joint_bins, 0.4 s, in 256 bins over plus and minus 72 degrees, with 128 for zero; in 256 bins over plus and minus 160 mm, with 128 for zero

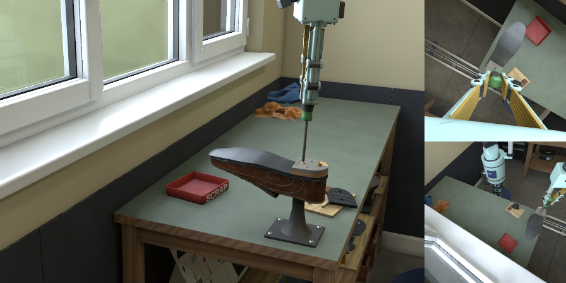R joints -45 38 88 0 54 -143, 628 590 1146, 0 0 -100, 14 -99 0, 31. Torso joints 213. Base. Camera 692 1876 1429, 12 -94 -31, -99 -13 2

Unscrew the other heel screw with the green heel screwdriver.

128 128 128 128 128 189 0 128 128 128 128
